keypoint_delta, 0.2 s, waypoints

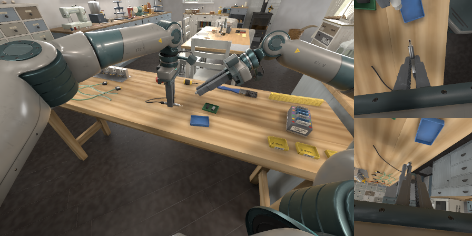R 90 274 469, -80 60 1, -1 0 -100, 11. L -27 349 494, 0 100 0, -27 0 -96, 10. Camera 419, 0 66 75, 100 0 0

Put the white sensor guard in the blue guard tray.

R505550484506508488507508509 L499500501504501509498501490
